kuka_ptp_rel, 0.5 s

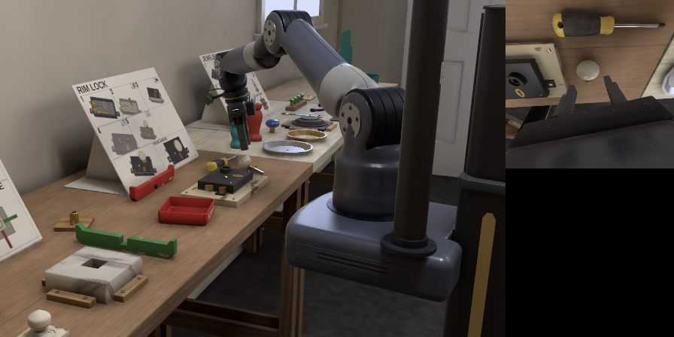R joints 34 74 29 -10 84 123, 565 -389 845, -19 -8 -98, 42 -91 -1, 54. Torso joints 484. Base. Camera -315 1121 1266, 47 -84 -27, -87 -50 2

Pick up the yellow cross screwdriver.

PTP_REL {A1 -2.21, A2 -3.39, A3 5.09, A4 -4.56, A5 -6.57, A6 -50.39}
